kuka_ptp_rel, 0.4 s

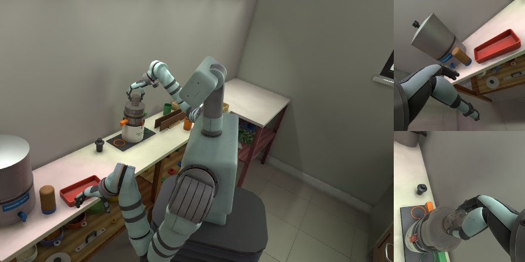R joints 21 60 30 104 106 -119 36, 461 -488 240, 0 -1 -100, 99 17 0, 34, tips 14 16 104, 19 62 105, 3 63 105. L joints 18 1 -18 144 55 -156 82, 379 140 125, 0 0 -100, -100 0 0, 81, tips 13 10 103, 18 -89 104, 3 -89 105. Torso joints 210. Base. Camera 75 776 883, 3 -86 -50, -97 -14 19

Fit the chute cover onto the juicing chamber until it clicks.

R: PTP_REL {A1 -1.21, A2 -1.46, A3 -0.43, A4 1.14, A5 -4.21, A6 1.60, A7 2.35}
R: GRIP(19.6)
L: PTP_REL {A1 0.28, A2 -0.12, A3 -0.14, A4 -0.39, A5 -0.15, A6 -0.05, A7 0.09}
